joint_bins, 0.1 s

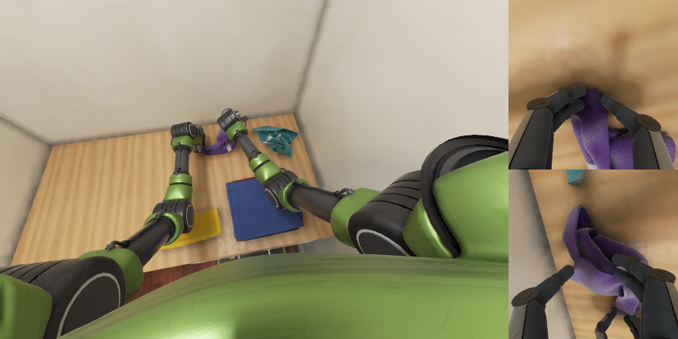R joints -22 27 69 -24 -48 -148, 705 -22 890, 21 0 -98, -98 3 -21, 55, tips 0 -37 146, 12 35 146, -12 36 147. L joints -6 22 70 11 -54 163, 666 143 840, 0 0 -100, 94 -34 0, 22, tips 0 20 145, 12 -19 146, -12 -20 146. Torso joints 678. Base. Head -12 64. Camera 95 -12 1662, 43 -9 -90, -21 -98 0

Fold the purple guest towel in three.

128 128 128 128 128 128 95 128 131 128 128 126 128 128 126 128 128 128 128 128 128 128 30 128 125 128 128 130 128 128 130 128 128 128 128 128 128 128
